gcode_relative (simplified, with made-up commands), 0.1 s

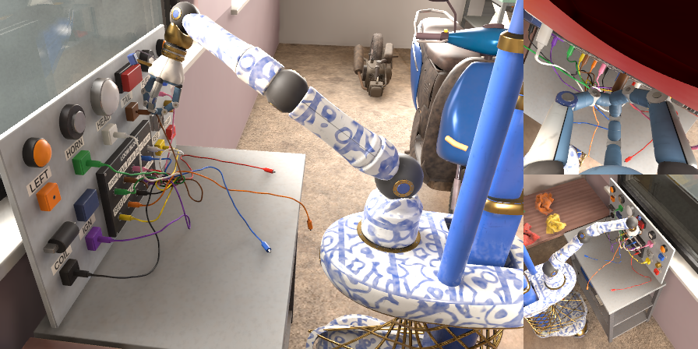R 681 -72 273, 32 31 -90, 1 -94 -33, 0, tips 0 -6 133, 9 1 130, 1 8 134. Base. Camera 264 972 742, 11 -85 -51, -99 -13 1

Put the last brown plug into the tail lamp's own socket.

G91 G1 X2.4 Y1.1 Z0.0 A0.2 B-2.9 C-1.3 S7.7
